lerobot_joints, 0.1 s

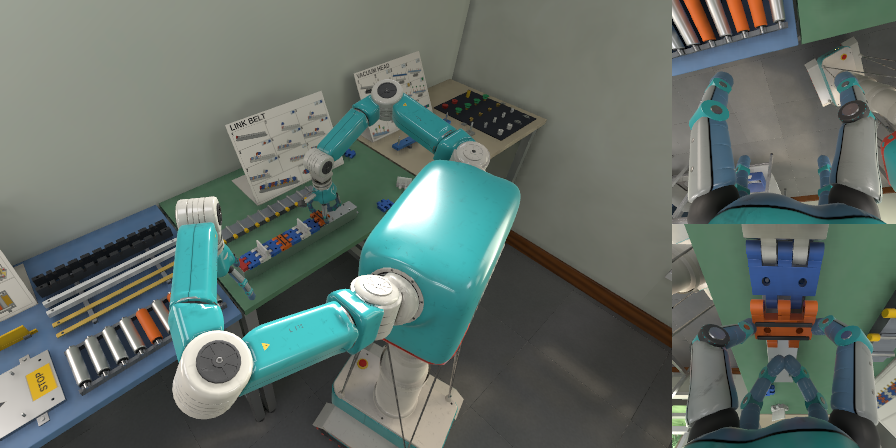R joints 100 40 -98 104 101 -77 140, 411 -131 83, -4 -17 -98, 49 -86 13, 37, tips 0 -44 123, 43 0 123, 0 7 113, -6 0 113. L joints 91 93 -70 118 -68 95 -27, 368 364 251, 0 0 -100, 27 -96 0, 126, tips 0 73 123, 73 0 123, 0 -73 123, -73 0 123. Torso joints 444. Base. Camera -107 670 951, 37 -61 -70, -84 -53 2
{"right_j1.pos": 100.5, "right_j2.pos": 40.2, "right_j3.pos": -98.1, "right_j4.pos": 103.8, "right_j5.pos": 100.9, "right_j6.pos": -76.9, "right_j7.pos": 139.8, "right_grip.pos": 30, "right_thumb_x.pos": 0.0, "right_thumb_y.pos": -43.9, "right_thumb_z.pos": 122.8, "right_index_x.pos": 42.8, "right_index_y.pos": 0.0, "right_index_z.pos": 122.9, "right_middle_x.pos": 0.0, "right_middle_y.pos": 6.7, "right_middle_z.pos": 113.3, "right_ring_x.pos": -6.3, "right_ring_y.pos": 0.0, "right_ring_z.pos": 112.7, "left_j1.pos": 91.4, "left_j2.pos": 92.5, "left_j3.pos": -69.8, "left_j4.pos": 118.2, "left_j5.pos": -68.1, "left_j6.pos": 95.4, "left_j7.pos": -26.9, "left_grip.pos": 100, "left_thumb_x.pos": 0.0, "left_thumb_y.pos": 72.7, "left_thumb_z.pos": 123.1, "left_index_x.pos": 72.8, "left_index_y.pos": 0.0, "left_index_z.pos": 123.1, "left_middle_x.pos": 0.0, "left_middle_y.pos": -72.8, "left_middle_z.pos": 123.1, "left_ring_x.pos": -72.8, "left_ring_y.pos": 0.0, "left_ring_z.pos": 123.1, "t1.pos": 443.9, "forward.pos": 0.0, "left.pos": 0.0, "turn_left.pos": 0.0}

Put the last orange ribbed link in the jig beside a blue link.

{"right_j1.pos": 99.9, "right_j2.pos": 39.7, "right_j3.pos": -98.4, "right_j4.pos": 103.6, "right_j5.pos": 100.2, "right_j6.pos": -76.5, "right_j7.pos": 140.1, "right_grip.pos": 17, "right_thumb_x.pos": 0.0, "right_thumb_y.pos": -13.7, "right_thumb_z.pos": 113.4, "right_index_x.pos": 1.8, "right_index_y.pos": 3.0, "right_index_z.pos": 105.9, "right_middle_x.pos": 0.0, "right_middle_y.pos": 2.0, "right_middle_z.pos": 110.7, "right_ring_x.pos": -2.1, "right_ring_y.pos": 0.0, "right_ring_z.pos": 109.7, "left_j1.pos": 91.4, "left_j2.pos": 92.5, "left_j3.pos": -69.8, "left_j4.pos": 118.2, "left_j5.pos": -68.1, "left_j6.pos": 95.4, "left_j7.pos": -26.9, "left_grip.pos": 100, "left_thumb_x.pos": 0.0, "left_thumb_y.pos": 72.7, "left_thumb_z.pos": 123.1, "left_index_x.pos": 72.8, "left_index_y.pos": 0.0, "left_index_z.pos": 123.1, "left_middle_x.pos": 0.0, "left_middle_y.pos": -72.8, "left_middle_z.pos": 123.1, "left_ring_x.pos": -72.8, "left_ring_y.pos": 0.0, "left_ring_z.pos": 123.1, "t1.pos": 443.9, "forward.pos": 0.2, "left.pos": 0.0, "turn_left.pos": 0.0}
